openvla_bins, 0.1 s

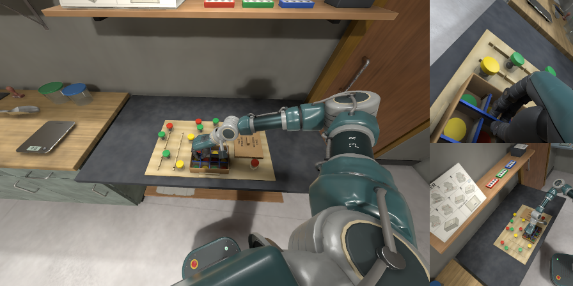R -65 62 663, -9 60 79, -99 -13 -1, 0, tips 15 41 124, 25 52 125, 5 54 125, -10 43 56, -22 42 51. Base. Head -21 52. Camera 609, 0 -61 -79

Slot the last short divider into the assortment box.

128 129 129 128 128 128 0 128 128 128 128 128 128 128 128 128 128 128 128 128 128 128 128 128 128 128 128
